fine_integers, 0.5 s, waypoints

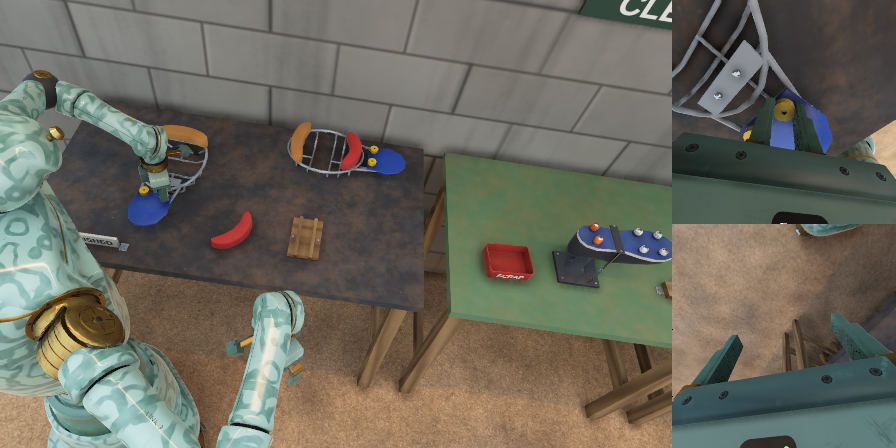R 339 -379 205, 0 1 -100, -1 100 1, 110. L 384 244 77, -1 0 -100, -29 -96 0, 23. Base. Camera 112 -686 1218, 43 40 -81, 78 -62 11
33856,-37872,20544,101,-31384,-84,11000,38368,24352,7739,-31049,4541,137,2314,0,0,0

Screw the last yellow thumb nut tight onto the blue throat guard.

33896,-37840,20544,7,-31408,2,11000,38310,24390,7457,-29665,10444,149,1452,-49,32,0
